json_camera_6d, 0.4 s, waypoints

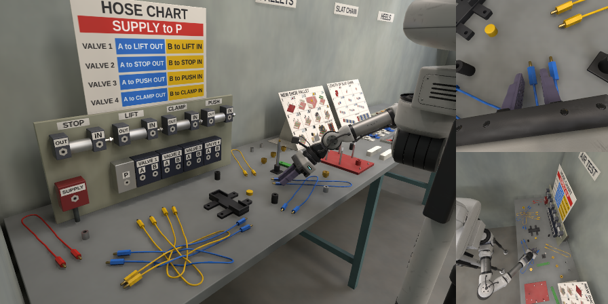R 204 103 1074, -72 65 25, -1 -36 93, 27. Base. Camera 504, 2 -93 -36
{"arm": {"position": [0.204, 0.103, 1.074], "rotation": [-0.697, -0.667, -0.263, -0.007, -0.360, 0.933], "gripper": 0.027}, "base": [0.000, 0.000, 0.000]}

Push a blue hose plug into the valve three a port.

{"arm": {"position": [0.200, 0.107, 1.076], "rotation": [-0.697, -0.667, -0.263, -0.006, -0.361, 0.932], "gripper": 0.000}, "base": [0.000, 0.000, 0.000]}
